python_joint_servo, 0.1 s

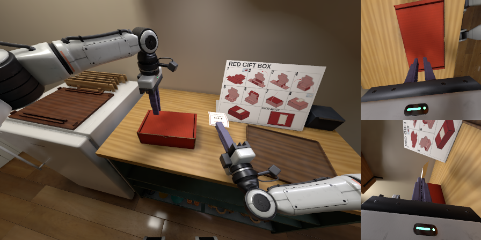R joints 62 52 -113 135 130 86 -163, 479 -153 116, 99 15 4, 4 0 -100, 0. L joints 101 16 -95 64 101 -93 130, 565 102 127, 0 0 -100, -99 13 0, 18. Torso joints 284. Base. Head 0 43. Camera 153 0 458, 73 0 -69, 0 -100 0
right.servo_j([1.079, 0.913, -1.975, 2.350, 2.267, 1.494, -2.849])
right.gripper.move(0.000)
left.servo_j([1.770, 0.286, -1.666, 1.117, 1.760, -1.618, 2.266])
left.gripper.move(0.018)
torso.move(0.284)
base.move(0.000, 0.000, 0.000)
head.move(-0.001, 0.759)

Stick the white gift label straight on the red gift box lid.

right.servo_j([1.059, 0.711, -1.929, 2.299, 2.341, 1.585, -2.938])
left.servo_j([1.770, 0.287, -1.665, 1.117, 1.761, -1.618, 2.265])
